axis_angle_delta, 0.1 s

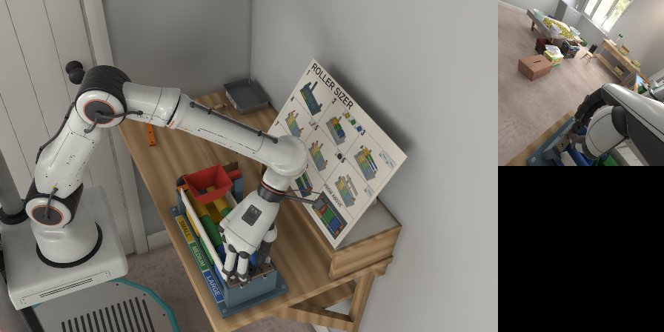R 455 -303 124, 0 -1 -100, -92 -40 0, 35, tips 22 38 176, 34 95 177, 9 95 177, -14 57 87, -31 56 78. Base. Camera 135 -995 1232, 28 65 -71, 92 -39 2

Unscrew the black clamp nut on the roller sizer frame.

position: 0.0 0.0 -0.2; rotation: 0.02 0.01 -1.00 28.0; gripper: 3.6; thumb: 0.0 -0.1 0.0; index: 0.0 0.1 0.0; middle: 0.0 0.0 0.0; ring: 0.0 0.0 0.3; little: 0.1 0.0 0.5
base: 0.0 0.0 0.0
